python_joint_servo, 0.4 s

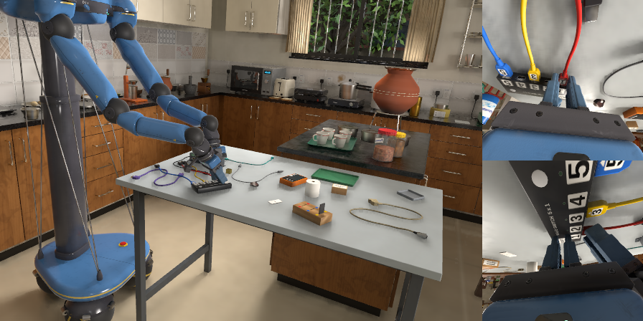R joints -1 33 52 28 -62 -56, 704 -110 40, 40 42 -82, -75 67 -2, 12. L joints -22 41 40 10 -59 -24, 668 -62 27, 28 -27 -92, 69 73 0, 19. Torso joints 706. Base. Camera 1100 -1440 556, -23 93 -30, 96 25 6
right.servo_j([-0.021, 0.570, 0.913, 0.486, -1.081, -0.969])
right.gripper.move(0.012)
left.servo_j([-0.392, 0.709, 0.697, 0.166, -1.037, -0.422])
left.gripper.move(0.019)
torso.move(0.706)
base.move(0.000, 0.000, 0.000)

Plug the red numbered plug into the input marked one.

right.servo_j([-0.025, 0.585, 0.846, 0.490, -1.056, -0.984])
left.servo_j([-0.389, 0.697, 0.714, 0.177, -1.019, -0.428])
left.gripper.move(0.000)
torso.move(0.705)
base.move(0.000, 0.000, -0.001)
